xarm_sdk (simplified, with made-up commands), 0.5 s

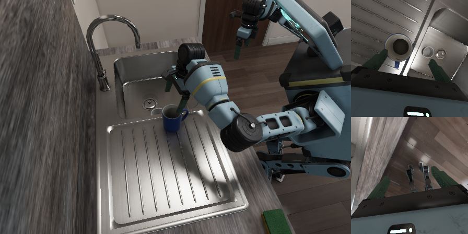R 430 46 1072, 0 0 -100, 0 -100 0, 110. L 545 442 1036, 19 26 -95, 83 -56 1, 110. Camera 198 963 1714, 34 -52 -78, -84 -54 0
right.set_servo_cartesian([429.5, 46.4, 1072.3, 179.8, -0.1, 0.0])
right.set_gripper_position(850)
left.set_servo_cartesian([544.7, 442.1, 1036.3, 179.5, -18.8, 56.0])
left.set_gripper_position(850)

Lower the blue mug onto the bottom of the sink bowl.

right.set_servo_cartesian([429.7, 46.5, 1072.2, 179.8, -0.1, 0.0])
left.set_servo_cartesian([525.8, 461.7, 1037.6, 179.6, -18.1, 54.5])
